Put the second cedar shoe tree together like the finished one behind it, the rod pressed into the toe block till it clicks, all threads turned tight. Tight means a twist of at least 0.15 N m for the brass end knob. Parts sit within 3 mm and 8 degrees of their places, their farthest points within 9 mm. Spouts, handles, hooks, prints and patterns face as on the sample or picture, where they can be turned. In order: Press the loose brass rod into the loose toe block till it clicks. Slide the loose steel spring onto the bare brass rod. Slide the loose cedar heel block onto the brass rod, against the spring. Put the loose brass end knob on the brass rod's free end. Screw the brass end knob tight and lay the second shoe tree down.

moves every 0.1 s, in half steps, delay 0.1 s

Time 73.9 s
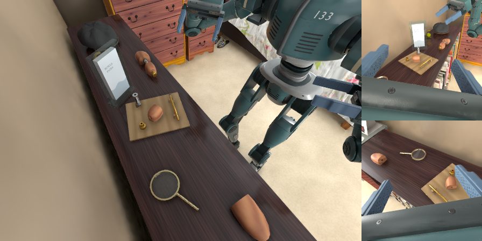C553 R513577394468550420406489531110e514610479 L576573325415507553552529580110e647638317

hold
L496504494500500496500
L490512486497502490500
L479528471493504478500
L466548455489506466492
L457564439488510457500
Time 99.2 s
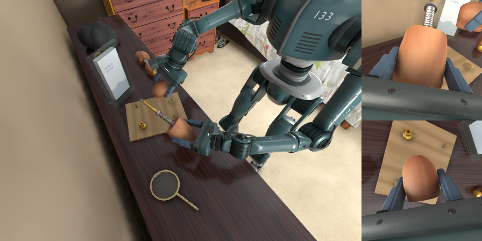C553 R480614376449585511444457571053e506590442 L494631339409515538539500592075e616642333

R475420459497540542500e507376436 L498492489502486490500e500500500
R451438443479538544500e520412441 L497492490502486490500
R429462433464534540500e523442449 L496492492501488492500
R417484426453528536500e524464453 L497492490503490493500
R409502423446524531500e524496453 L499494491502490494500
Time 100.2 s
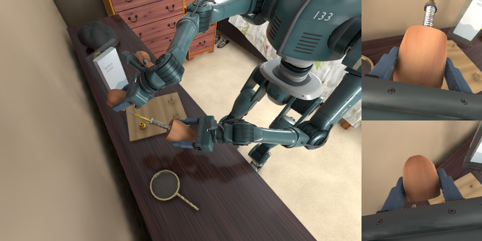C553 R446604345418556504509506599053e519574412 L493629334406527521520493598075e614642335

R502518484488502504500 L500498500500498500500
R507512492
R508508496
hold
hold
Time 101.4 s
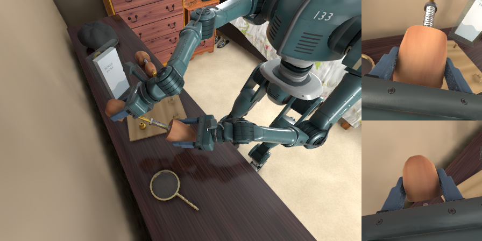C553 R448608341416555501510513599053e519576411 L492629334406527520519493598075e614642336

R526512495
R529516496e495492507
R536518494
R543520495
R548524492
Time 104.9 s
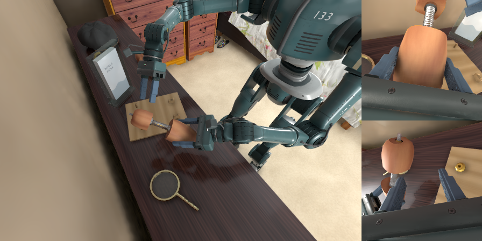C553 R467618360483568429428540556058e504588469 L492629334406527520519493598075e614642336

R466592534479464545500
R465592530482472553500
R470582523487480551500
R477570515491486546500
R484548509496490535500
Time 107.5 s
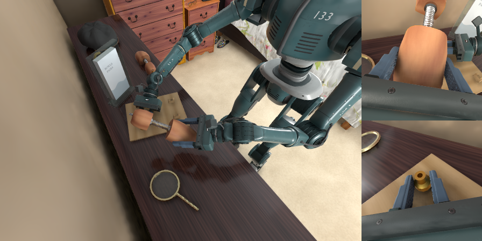C553 R455655358474545414404500529028e513615464 L492629334406527520519493598075e614642336

R499450497504500508500 L500496500499502504500
R497438497509500521500 L499492497500502506500
R496432492518500532500 L498492495499502508500
R497436490524500539500e476436502 L498492495498502510500
R497442490527500542500e483454494 L500494494498504512500
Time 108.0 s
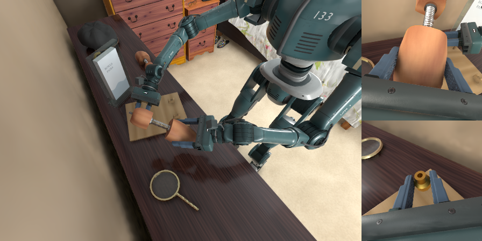C553 R454639357464548420407475527028e507601467 L492627333405522521521495598075e614642335

R498444489532500546500 L500498494498504512500
R496440488537500550500 L500498494500504513500
R498436489541498551500 L500498494500504513500
R500440489546498549500e488454463 L502500494498504512500
R502444488549500546500e488446451 L502500494498504512500
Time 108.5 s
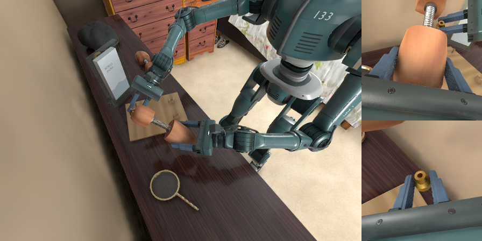C553 R454623354441553438429430507028e504592461 L492627332404512525525500597075e616642332

R505444487552500545500e492446446 L503500493498502512500
R507448488553500541500e498448444 L501498492498502512500
R506450489554500537500 L500498494498502512500e504498495
R507450488558502534500 L502498494498502512500
R511452487558502532500 L502498494500504513500
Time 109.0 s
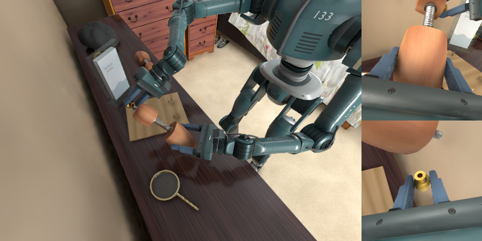C553 R455610351423551463458414470028e504577444 L492627330404504527527504596075e618642331

R513452488559504531500 L502498494500504513500
R512456490560506527500 L501500496498502512500
R516456487562506523500 L500500496498502510500
R516456487563508521500 L501498496498502510500
R518456487563510519500 L502498494498502512500
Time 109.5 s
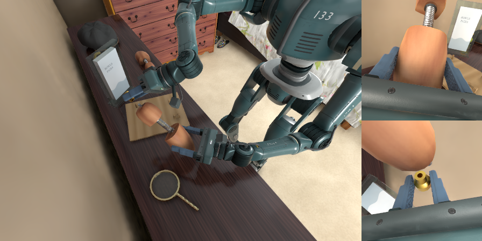C553 R458597347409542494476437426028e513566423 L492627329405494530530509595075e616643335

R520460486563512515500 L502500494498502512500
R521466484557512513500e563484423 L501500496498502510500
R523476485550512510500e563494434 L501498496499500508500
R521486489536508507500 L501498496500500506500
R519500490522506504500 L501498498500502504500
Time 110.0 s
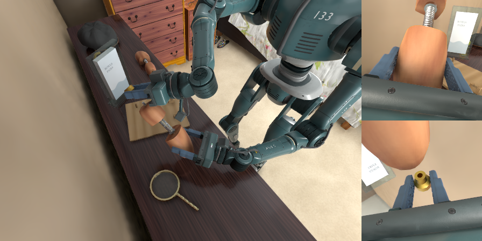C553 R463588343406525522472480406028e528563404 L493627327406486532530513594075e615643338

R513508494
R508508495504500501500
R505506498
hold
hold
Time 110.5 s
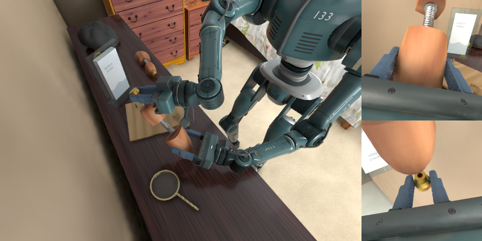C553 R466590342406522526471486405028e530566401 L493627327407485533531513594075e614643338

R500500500
R503502499
R505506498
R508510496
R508514495
R508514495
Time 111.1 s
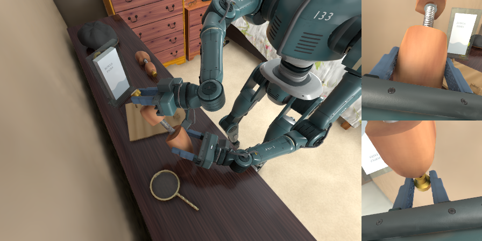C553 R467592341406522526471486405028e531567400 L493627327407485533531513594075e614643338

R510512495
R508508496
R505506498
R503502499
hold
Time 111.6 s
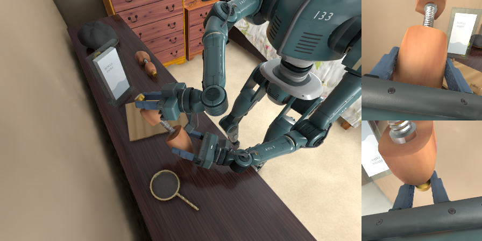C553 R469594340406522526471486405028e532568399 L493627327407485533531513594075e614643338

hold
R502502501500500500514
hold
hold
R500498500
hold
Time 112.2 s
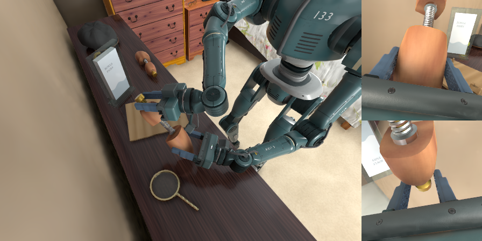C553 R469595340406522526471486405042e532568399 L493627327407486533531513594075e614643338

hold
R500494500498500499508
R499486502
R498474506
R495460509501498496500
R495456507500494487500 L503496497499502502500
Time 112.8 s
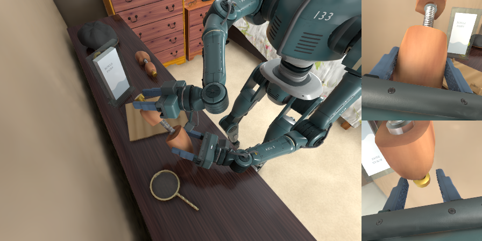C553 R469590341406523525471486405050e531564401 L493627327407486533531513594075e614643338

R500464504498490478500 L507496494500506500500
R508480501496484464500 L511496489502510501500
R515498495496476454500 L516498487503514499500
R518508492494468449500 L521500484501516498500
R522512491492464448500 L523502485501516498500
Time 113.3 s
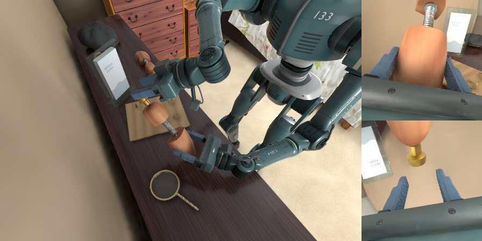C553 R471585340417555507486491401050e523555412 L496627324410487542541513590075e615641332

R524514492492460448500 L523504483501514498500
R524514492490458452500 L523504485501514498500
R526514495487456455500 L525506484503516499500
R527514495486454456500 L525506486503516499500
R529512498486452458500 L523506483501516498500
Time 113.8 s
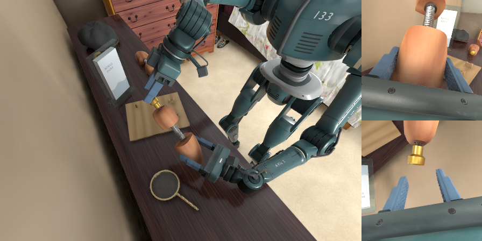C553 R478588339450583475517481403050e512557427 L503629320417489554553511584075e615638326

R530510499484450462500 L523506483501516498500
R530510500483448466500 L525506484501516498500
R531510503480448467500 L525506486501516496500
R532510506480448467500 L523504483501516496500
R533508508480446469500 L523506483501516496500
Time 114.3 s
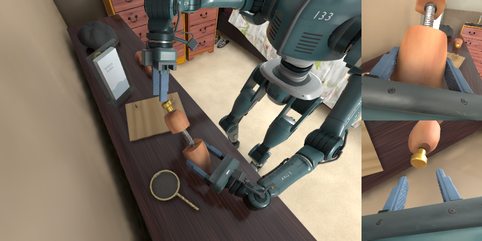C553 R486591339499586448549455425050e507568436 L509631316426492567566509575075e614633319

R531508509480448473500 L523506485501514498500
R528506511481456478500 L520506486501512498500
R522506508485466482500 L517504489501510498500
R515504506492478488500 L511500493501506498500
R507502503496488494500
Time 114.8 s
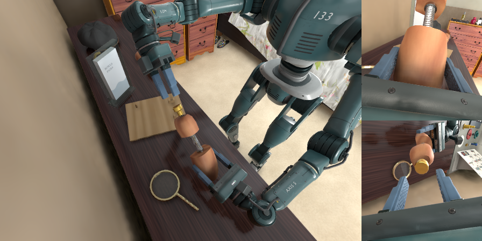C553 R493593341539572443560433457050e507576435 L515633312434495575575508566075e611628315

R504500501498494499500
hold
R500500500500500500500
hold
R501502498
R504506495 L502498501
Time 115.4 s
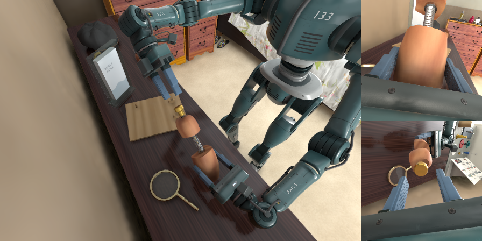C553 R494593341543570443561431461050e507576434 L515633312434495575575507566075e612628315

R507514492
R510520485
R511524481500500500493
R513526481
R513522483
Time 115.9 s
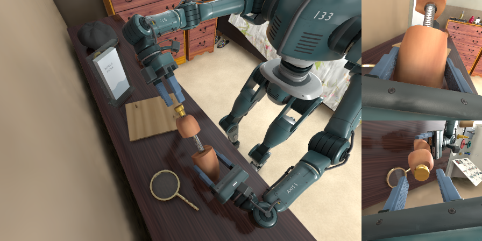C553 R497598337543570443561431461042e508579432 L515633312434495575575507566075e612628315

R512518485 L500498500
R509514488
R505508493
R503504499500500500477
R503502499
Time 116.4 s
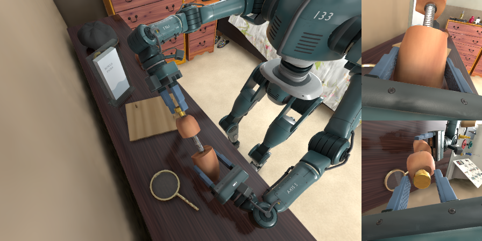C553 R499602334543570443561431461034e508581431 L515633312434495575575507566075e612628315

hold
hold
hold
R502500501517526478500
R502500501533554457500
R500500500542568445500
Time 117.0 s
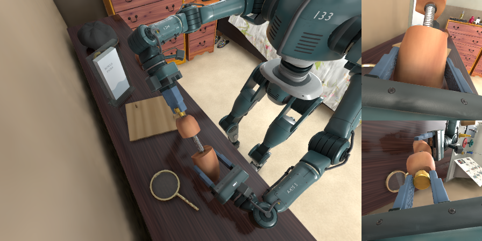C553 R499602334543570444547429447028e508580431 L515633312434495575575507566075e612628315

R500500500543572441500
R501500498546576440500
R501500498547578438500
R501500498547578437500
R501502498547578438500 L499498502502502501500
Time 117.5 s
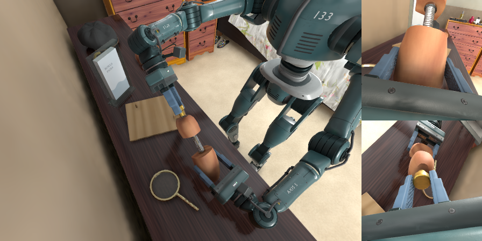C553 R499602334543570444461459418028e508578431 L515633311434495575575507566075e612628315

R501502498547578438500
R500500500547578438500 L499498502501500503500
R500500500548580439500
R501500498546578440500
R501502498547578438500
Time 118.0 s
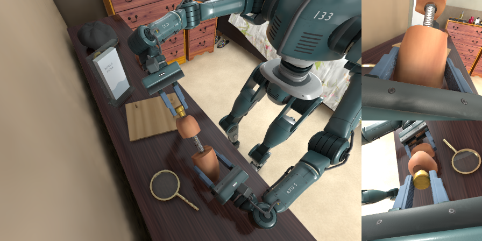C553 R499602334543570444410529467028e508576432 L515633311435495575575507566075e611628315

R501502498548578439500
R501502498548578439500 L499496502
R501502498548578439500
R500502500548578439500
R503502499549578437500
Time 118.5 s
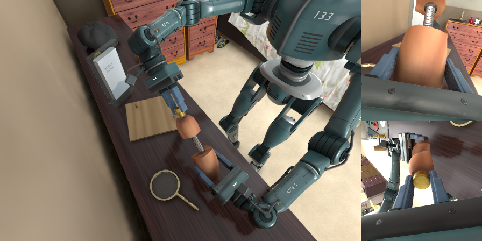C553 R499602334543570443449571549028e508573432 L515633311434495575575507566075e611628315

R503502499549578437500
R503502499548576439500
R503502499548576439500
R503502499548576439500
R503502499549578437500
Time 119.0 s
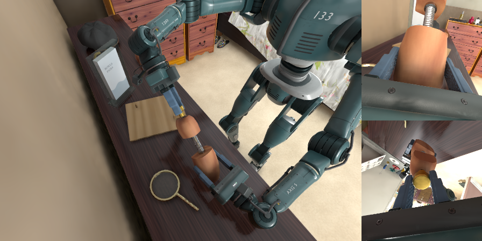C553 R499602334543570443546537581028e508570433 L515633311434495575575507566075e611628315

R503502499549578437500
R503502499547576438500
R503502499547576437500
R503502497547576437500e504478495
R503502497546574440500
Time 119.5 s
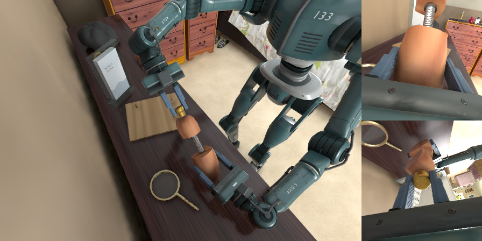C553 R499602334543570443590472534028e508566433 L515633311434495575575507566075e611628315

R505502498540564449500
R504502500530548460500
R503502499517528477500
hold
hold
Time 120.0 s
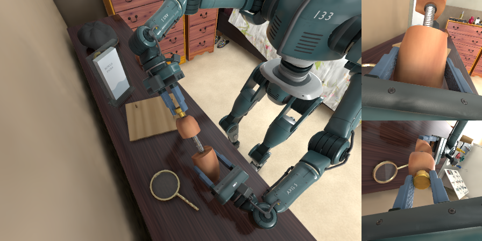C553 R499602334543570443577438482028e508563433 L515633311434495575575507566075e611628315

R503502497495490507513
R503502497487476519500
R505502498472456534500
R502500501460436551500
R499500502455428558500
